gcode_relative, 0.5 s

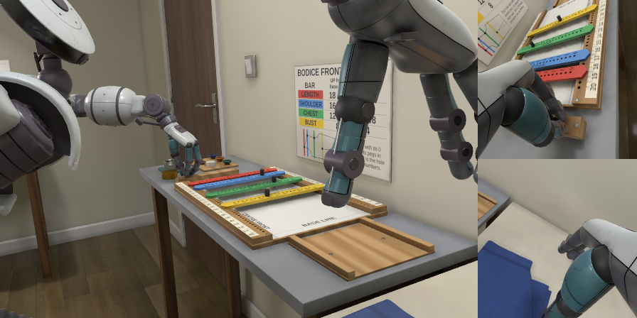R 479 -710 268, 0 0 -100, 100 0 0, 119, tips 21 -14 152, 30 130 154, 6 130 155. L 535 399 39, 1 0 -100, -63 78 0, 2, tips 22 -46 153, 30 -66 155, 6 -70 155. Camera 224 -984 363, 34 92 -20, 93 -36 -6

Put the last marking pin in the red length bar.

T1 G91 G1 X0.1 Y0.1 Z0.0
T2 G91 G1 X0.6 Y0.4 Z10.1 A0.0 B0.0 C0.0 S0.0
T2 M100 (middle) 0.7 1.4 -0.9
